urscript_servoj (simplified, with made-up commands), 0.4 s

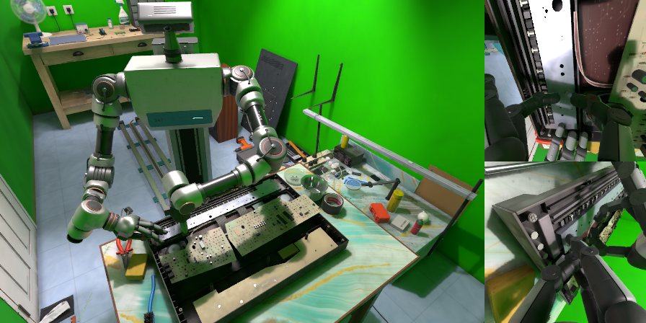R joints 16 16 -8 90 -111 91 94, 513 -105 64, 2 79 -62, -20 61 77, 0, tips 0 26 136, 23 9 155, 0 34 156, -23 9 155. L joints 69 13 -86 83 -104 87 82, 472 -11 61, -11 -3 -99, 97 23 -12, 14, tips 0 16 129, 23 -102 129, 0 -15 131, -23 -102 130. Torso joints 650. Base. Camera 1162 116 882, -79 11 -61, 13 99 0
right: servoj([0.2757, 0.2833, -0.1350, 1.5657, -1.9375, 1.5888, 1.6367])
right: rq_move(255)
right: set_thumb([0.000, 0.026, 0.136])
right: set_index([0.023, 0.009, 0.155])
right: set_middle([0.000, 0.034, 0.156])
right: set_ring([-0.023, 0.009, 0.155])
left: servoj([1.1992, 0.2353, -1.5032, 1.4437, -1.8068, 1.5142, 1.4337])
left: rq_move(228)
left: set_thumb([0.000, 0.016, 0.129])
left: set_index([0.023, -0.102, 0.129])
left: set_middle([0.000, -0.015, 0.131])
left: set_ring([-0.023, -0.102, 0.130])
set_torso([0.650])
set_base([0.000, 0.000, 0.0000])

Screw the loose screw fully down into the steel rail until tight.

right: servoj([0.2716, 0.2833, -0.1399, 1.5620, -1.9506, 1.5803, 1.6261])
right: set_thumb([0.000, 0.032, 0.131])
right: set_index([0.023, -0.011, 0.148])
right: set_middle([0.000, 0.022, 0.154])
left: servoj([1.1337, 0.2842, -1.4281, 1.5209, -1.8954, 1.4825, 2.2533])
left: set_ring([-0.023, -0.103, 0.129])
set_base([0.000, 0.000, 0.0001])
